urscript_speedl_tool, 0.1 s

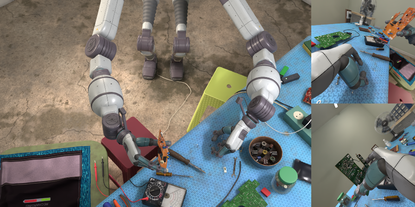R 33 1232 607, 98 5 -18, -16 -20 -97, 69, tips 21 -5 154, 21 119 155, 8 49 133. L 240 1379 732, -70 71 11, 14 -2 99, 13, tips 25 -35 133, 26 -81 135, 9 -55 93. Camera 1397, 0 83 56, 100 0 0

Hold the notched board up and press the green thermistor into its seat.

speedl(in_tool([0.000, -0.001, 0.001, 0.00, 0.00, 0.00]), a=5) # right
rq_move(139) # right
set_thumb([0.000, 0.000, 0.000]) # right
set_index([0.000, 0.000, 0.000]) # right
set_middle([0.000, 0.000, 0.000]) # right
speedl(in_tool([0.002, 0.003, 0.001, 0.46, 0.01, -0.48]), a=5) # left
rq_move(228) # left
set_thumb([0.000, 0.000, 0.000]) # left
set_index([0.000, 0.000, 0.000]) # left
set_middle([0.000, 0.000, 0.000]) # left
